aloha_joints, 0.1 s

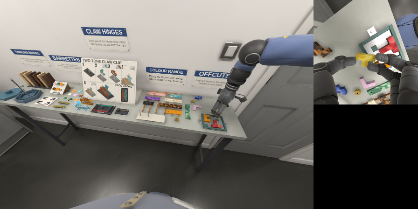R joints 122 51 -122 122 -74 14 14, 635 -302 47, -2 1 -100, -81 58 3, 36, tips 0 -35 159, 15 33 160, -15 15 160. Torso joints 571. Base. Camera 137 6 541, 71 11 -69, 15 -99 -1
[2.126, 0.882, -2.127, 2.134, -1.295, 0.251, 0.241, 0.24, 0.000, -0.035, 0.159, 0.015, 0.033, 0.160, -0.015, 0.015, 0.160, 0.571, 0.000, 0.000, 0.000]

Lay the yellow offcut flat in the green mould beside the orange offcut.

[2.113, 0.883, -2.105, 2.163, -1.291, 0.241, 0.637, 0.21, 0.000, -0.033, 0.159, 0.015, 0.032, 0.160, -0.015, 0.012, 0.159, 0.571, 0.000, 0.000, 0.000]
